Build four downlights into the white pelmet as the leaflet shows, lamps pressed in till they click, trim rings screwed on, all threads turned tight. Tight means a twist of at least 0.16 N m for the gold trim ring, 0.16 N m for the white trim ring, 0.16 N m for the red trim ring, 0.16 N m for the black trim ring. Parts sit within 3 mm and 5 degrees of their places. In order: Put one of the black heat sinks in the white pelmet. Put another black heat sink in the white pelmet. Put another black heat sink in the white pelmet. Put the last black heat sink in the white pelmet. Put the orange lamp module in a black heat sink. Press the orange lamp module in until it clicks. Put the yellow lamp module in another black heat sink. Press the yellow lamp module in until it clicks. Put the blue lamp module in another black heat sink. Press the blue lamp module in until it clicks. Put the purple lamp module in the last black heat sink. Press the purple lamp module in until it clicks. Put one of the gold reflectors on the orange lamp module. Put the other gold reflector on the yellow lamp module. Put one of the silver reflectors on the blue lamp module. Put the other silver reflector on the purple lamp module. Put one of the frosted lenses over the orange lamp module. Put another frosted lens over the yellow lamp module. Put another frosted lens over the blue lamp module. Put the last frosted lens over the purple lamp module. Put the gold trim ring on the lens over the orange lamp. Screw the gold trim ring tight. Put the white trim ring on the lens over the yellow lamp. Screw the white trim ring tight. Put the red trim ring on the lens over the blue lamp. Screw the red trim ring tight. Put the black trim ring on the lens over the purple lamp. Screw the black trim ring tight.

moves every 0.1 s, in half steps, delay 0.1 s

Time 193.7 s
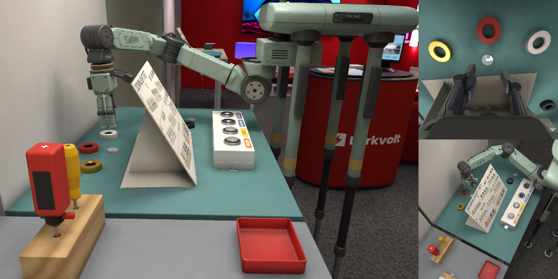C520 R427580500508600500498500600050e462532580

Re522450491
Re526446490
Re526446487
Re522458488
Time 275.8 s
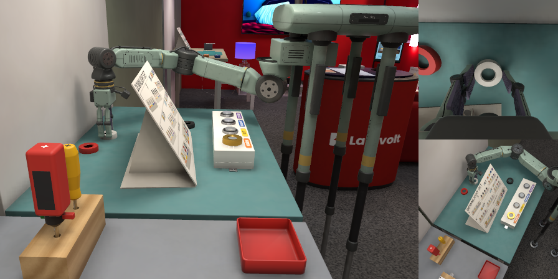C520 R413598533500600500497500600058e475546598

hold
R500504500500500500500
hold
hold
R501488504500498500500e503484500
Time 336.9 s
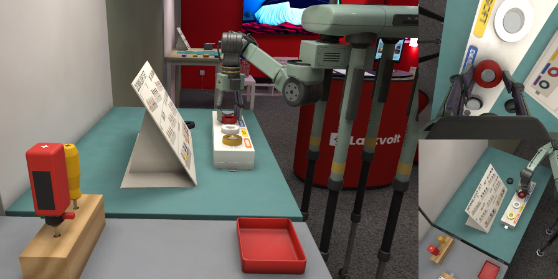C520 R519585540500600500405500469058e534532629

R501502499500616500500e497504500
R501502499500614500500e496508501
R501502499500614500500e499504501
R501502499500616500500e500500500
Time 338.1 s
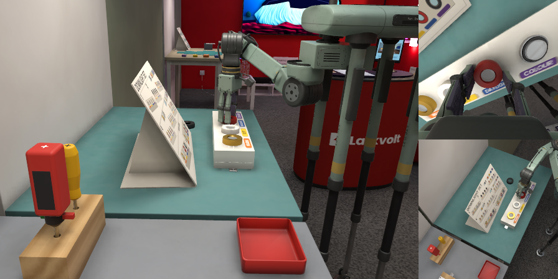C520 R519585540500600500556500583058e535532629

R501502499500568500500
R501502499500526500500
hold
hold
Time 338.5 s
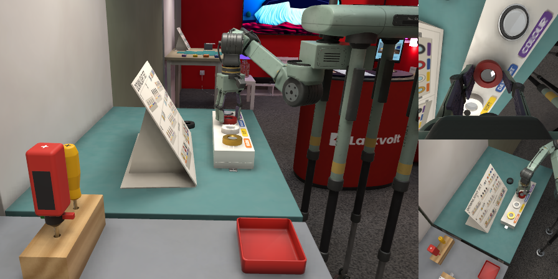C520 R519585540500600500590500544058e537528629

R500500500500500500500
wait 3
R500500500500494500510
R501500499500482500509
R501500499500446500500
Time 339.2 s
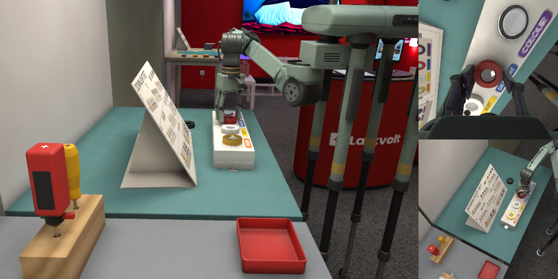C520 R519585540500600500590500544059e537528629

R499502499500412500500
R499502499500394500500
R500500500500390500500e463560493
R500500500500392500500e483528497
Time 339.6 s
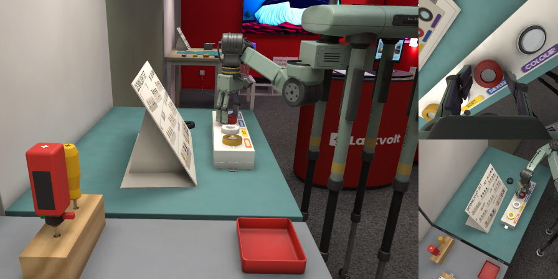C520 R519585540500600500554500584067e531538629

R500500500500390500500e499500499
R500500500500390500500e499500499
R500500500500390500500e500500500
R500500500500392500500e503494500
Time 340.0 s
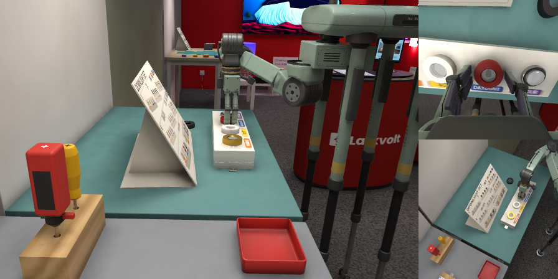C520 R520585540500600500479500598067e529542628

R500500500500390500500e500500500
R500500500500390500500e500498500
R500500500500392500500e497506503
R500500500499390501500e499506501
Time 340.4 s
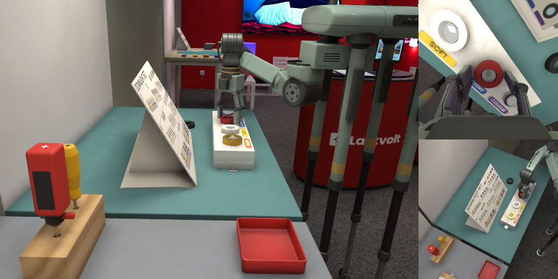C520 R520585540501600500416501555067e529542628

R500500500499390501500e504496502
R500500500500390500500e500498500
R500500500501390501500e497500497
R500500500500388500500e503494500
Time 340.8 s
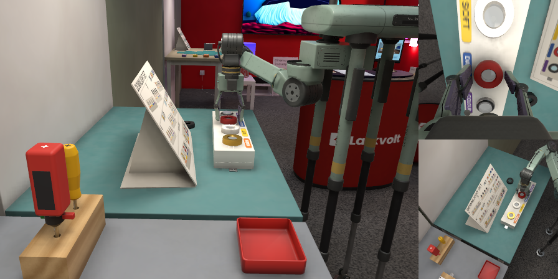C520 R520585540500600500402500480067e529542628

R500500500500392500500e501498501
R500500500500392500500e499504501
R500500500499396501486e496510498
R500500500500422500500e496506498
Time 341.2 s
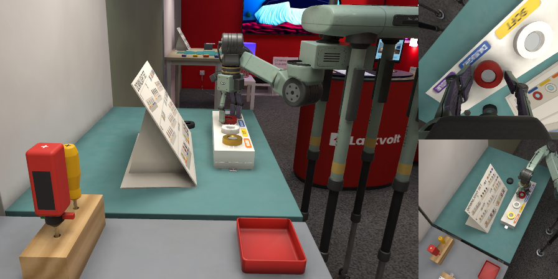C520 R520585540500600500445500416067e528542628

R500500500500454500500e503494500
R500502500500480500500
R500500500
hold
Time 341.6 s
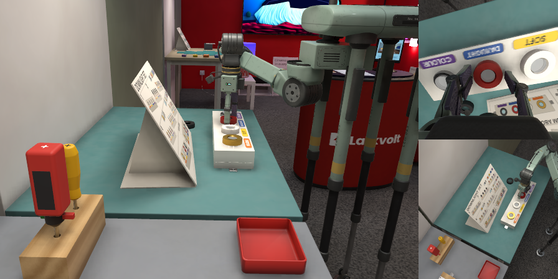C520 R520585540500600500482500402067e528542628

hold
hold
hold
R500500500500546500500e518468505
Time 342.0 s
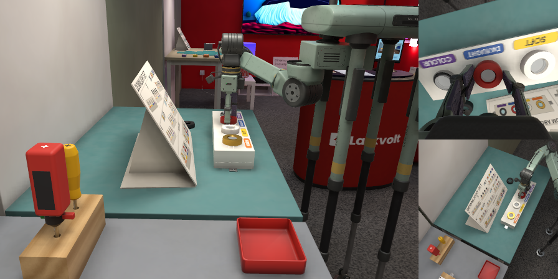C520 R519585540500600500482500402059e528542628

R500500500500592500492
R500500500500614500500
R500500500500616500500e523464501
R500500500500616500500e506492500
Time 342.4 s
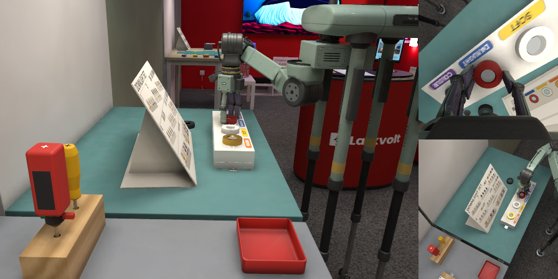C520 R519585540500600500435500424058e533534629

R500500500500616500500e497506500
R500500500500616500500e500500500
R500500500500618500500e503496500
R503500500500614500500e503496500
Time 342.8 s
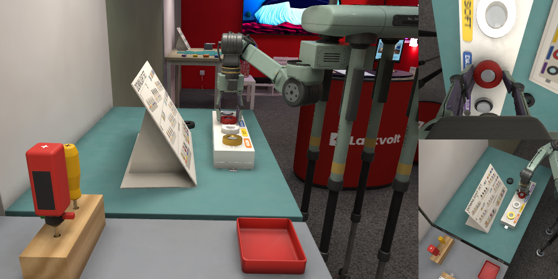C520 R519585540500600500400500497058e534533629

R503500500500616500500e503496500
R503500500500616500500e501496499
R503500500500618500500e497504500
R501500499500614500500e494506500
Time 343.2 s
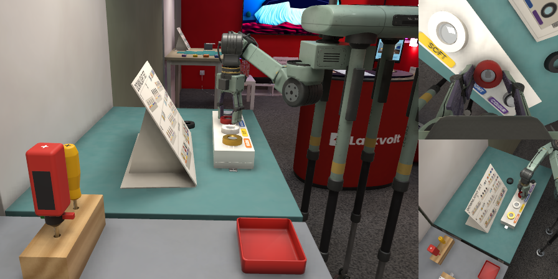C520 R519585540500600500430500571058e535532629

R501500499500616500500e499500499
R501500499499616499500e501498499
R501500499499616499500e497506500
R501500499500614500500e494508500
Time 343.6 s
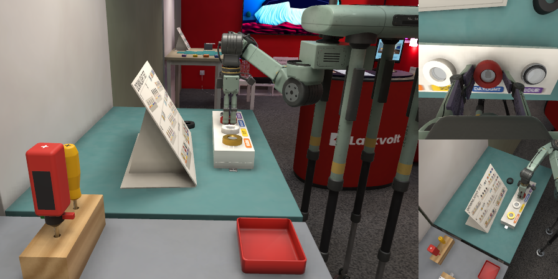C520 R519585540500600500506500600058e535532629

R501500499500614500500e503494500
R501500499500618500500e503494500
R501500499500608500500
R501500499499572499500
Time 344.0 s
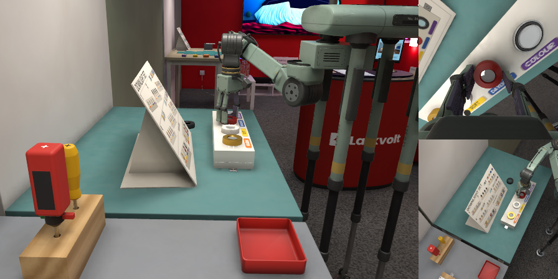C520 R519585540500600500577500564058e535532629

hold
R500500497500504500500
R500500497500500500500
hold
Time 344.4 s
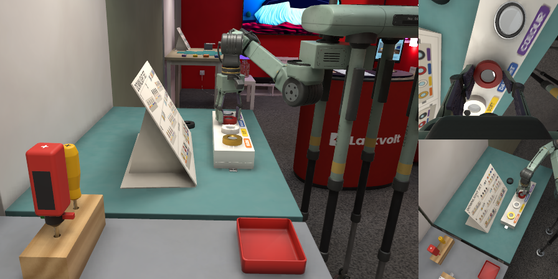C520 R519585540500600500593500537058e537528629

R500500500500500500500
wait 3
R501500499500494500510
R500500497500482500509
R500500497499446499500
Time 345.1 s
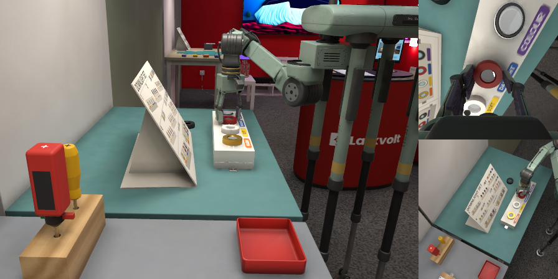C520 R519585540500600500593500538059e537528629

R500500500499410499500
R500500500500392500500
R500500500501390501500e469550496
R500502500500390500500e485524495
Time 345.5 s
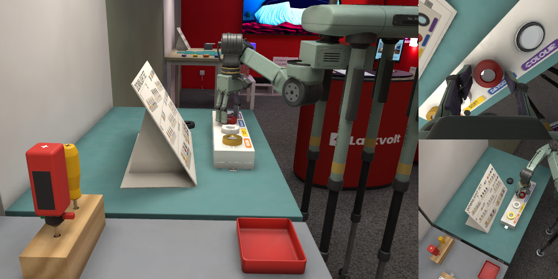C520 R519585540500600499560500580067e530539629

R500500500500390500500e496506498
R500500500500390500500e500500500
R500500500500390500500e501496499
R500500500500390500500e501496499
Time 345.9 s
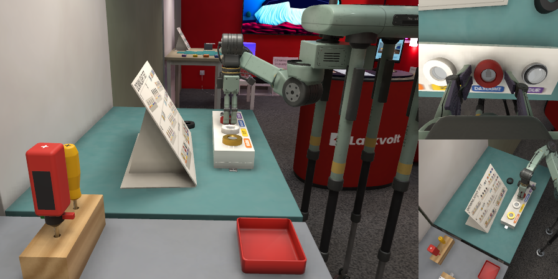C520 R520585540500600500485500599067e528542628

R500500500500388500500e500498500
R500500500500390500500e500498500
R500500500500390500500e500498500
R500500500499390501500e497508500
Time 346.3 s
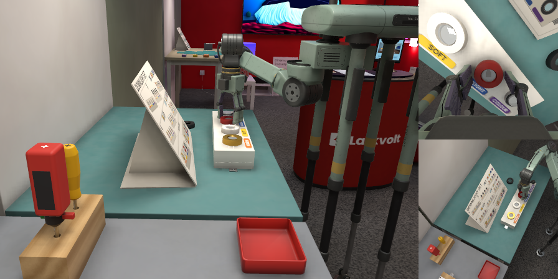C520 R519585540500600500419500559067e529542628

R500500500499388501500e500502500
R500500500500390500500e503494500
R500500500500388500500e500500500
R500500500500388500500e500500500
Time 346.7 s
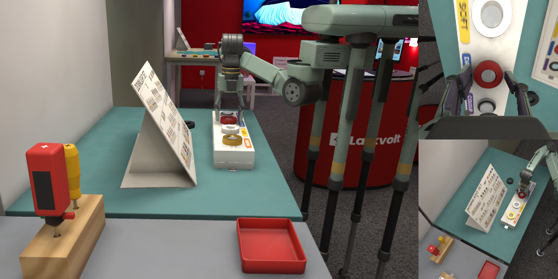C520 R519585540500600500401500483067e529542628

R500500500500392500500e503494500
R500500500500390500500e497502497
R500500500500392500486e501498501
R500500500499422501500e504496502
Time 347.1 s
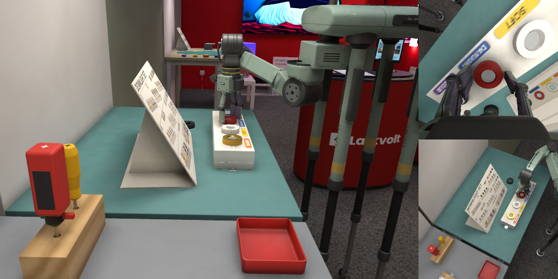C520 R520585540500600500443500418067e528542628

R500500500500454500500
R500500500500480500500
hold
R500500500500500500492
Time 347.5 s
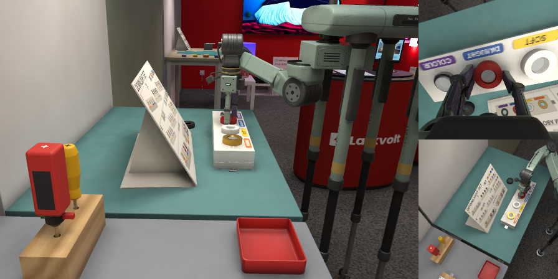C520 R520585540500600500480500402058e528543628

hold
R499500499500508500500
R499500499500546500500e515472505
R499500499499590501500
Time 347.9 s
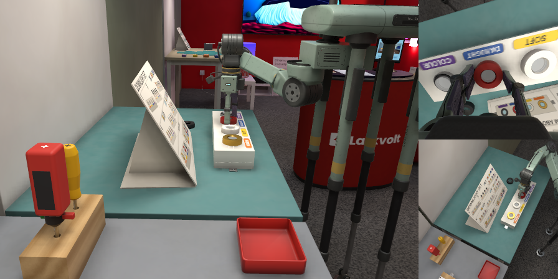C520 R520585540500600500478500402058e528542628

R500500500500612500500e539434504
R500500500500618500500e527456500
R500500500501614501500e508486500
R500500500500616500500e500500500
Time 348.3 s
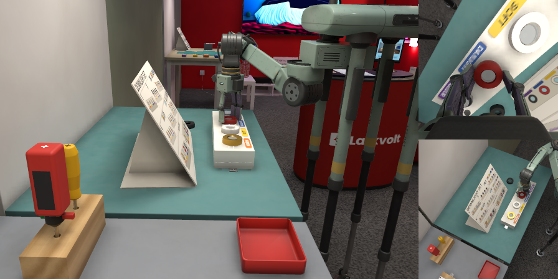C520 R520585540500600500420500441058e534532629

R500500500500618500500e500500500
R500500500500616500500e497504500
R500500500500616500500e503496500
R501500501500616500500e504494499
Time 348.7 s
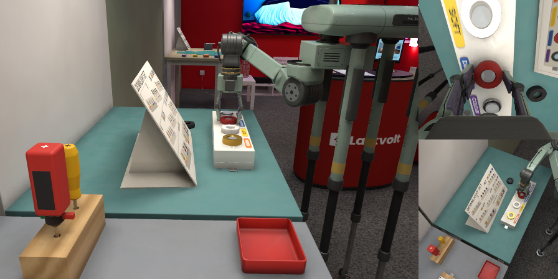C520 R519585540500600500402500519058e534533629

R501500501500618500500e501500499
R503500500500618500500e496506498
R503500500500616500500e499500499
R503500500500616500500e499500499
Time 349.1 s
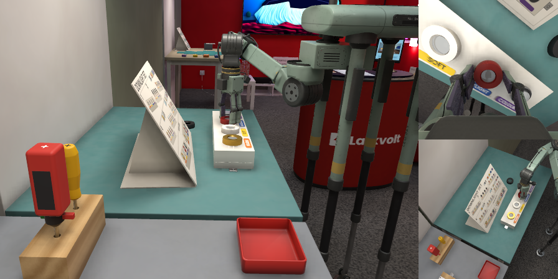C520 R519586540500600500448500585058e534532629

R503500500500616500500e497504500
R503500500499614499500e497508500
R501500499499614499500e504494499
R503500497500618500500e501494499
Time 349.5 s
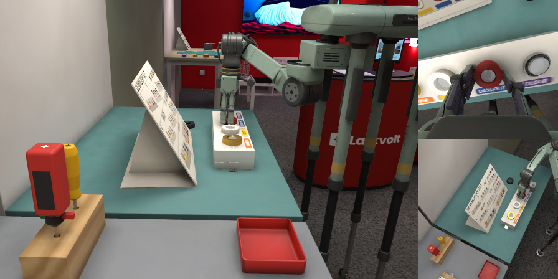C520 R519586540500600500528500596058e534533629

R503500497499618499500
R503500497499606499500e506490500
R503500497500570500500e497502500
hold
